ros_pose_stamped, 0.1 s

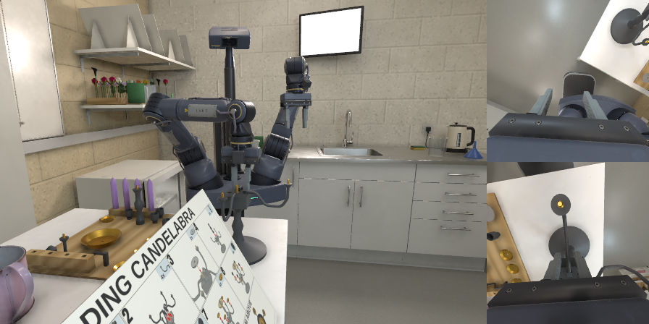R 533 -74 1083, 4 -2 -100, 43 90 -1, 26. L 304 197 1244, 12 0 -99, 0 -100 0, 60. Base. Camera 1343 -249 1330, -96 22 -20, 22 97 -1
right_pose: {position: {x: 0.5327, y: -0.0742, z: 1.0833}, orientation: {x: 0.221, y: 0.975, z: -0.007, w: 0.020}}
right_gripper: {position: 0.0262}
left_pose: {position: {x: 0.3042, y: 0.1971, z: 1.2437}, orientation: {x: 0.998, y: 0.001, z: 0.058, w: 0.001}}
left_gripper: {position: 0.0602}
base: {forward: 0.0000, left: 0.0000, turn_left: 0.000}

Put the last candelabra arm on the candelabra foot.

right_pose: {position: {x: 0.5331, y: -0.0814, z: 1.1067}, orientation: {x: 0.231, y: 0.973, z: -0.008, w: 0.020}}
left_pose: {position: {x: 0.3040, y: 0.1973, z: 1.2437}, orientation: {x: 0.998, y: 0.001, z: 0.058, w: 0.001}}
